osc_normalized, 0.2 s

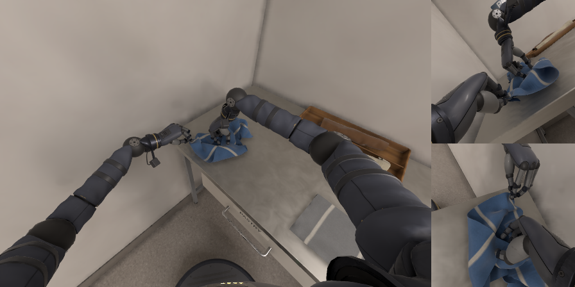R 603 -114 895, -14 -28 -95, 44 84 -32, 15, tips 15 26 124, 15 68 125, 6 44 74, -10 40 66, -21 39 60. L 630 30 901, 30 -56 -77, -37 68 -63, 0, tips 13 -46 123, 22 -51 126, 3 -48 124, -13 -47 122, -27 -49 109. Base. Head -8 49. Camera 128 -11 1438, 65 -10 -75, -15 -99 0

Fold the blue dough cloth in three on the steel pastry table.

[-0.006, -0.006, -0.008, 0.000, 0.000, 0.000, 0.83, -0.001, 0.032, 0.000, 0.001, -0.023, 0.000, 0.000, 0.000, 0.000, 0.000, 0.000, 0.000, 0.000, 0.000, 0.000, 0.000, 0.000, 0.000, 0.000, 0.000, 0.000, 1.00, 0.000, 0.000, 0.000, 0.000, 0.000, 0.000, 0.000, 0.000, 0.000, 0.000, 0.000, 0.000, 0.000, 0.000, 0.000, 0.000, 0.000, 0.000, 0.000, 0.000]
